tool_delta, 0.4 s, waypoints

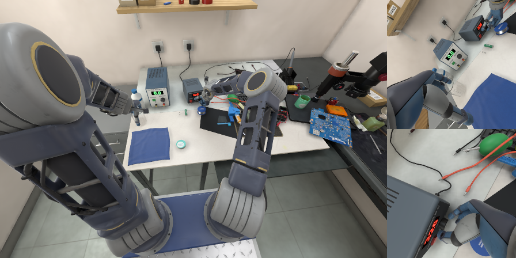R 30 646 732, -74 54 41, 65 74 19, 20, tips 13 16 104, 13 62 105, 6 37 62, -8 34 55. L -249 500 460, 0 100 0, 9 0 -100, 53, tips 13 6 104, 13 -83 105, 5 -37 63, -9 -34 56. Camera 679, 0 79 61, 100 0 0

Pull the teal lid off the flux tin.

R496476456509493476517t500488501i500513500m500500500r500500499 L521510510498502530484t500488494i500511495m501500500r500500500
